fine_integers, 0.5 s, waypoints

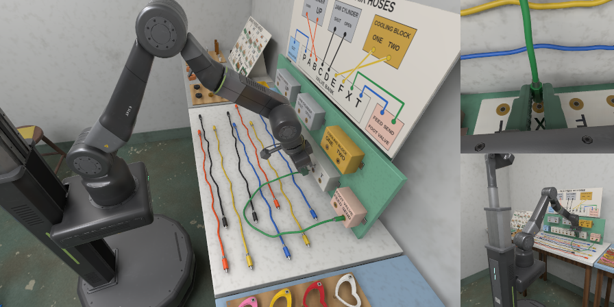R 684 -206 870, 44 -6 -90, 13 99 0, 12. Base. Camera 278 -635 1439, 24 70 -68, 94 -33 0
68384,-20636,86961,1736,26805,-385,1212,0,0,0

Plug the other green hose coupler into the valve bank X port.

69621,-20810,87053,1734,26801,-390,0,-3,2,0
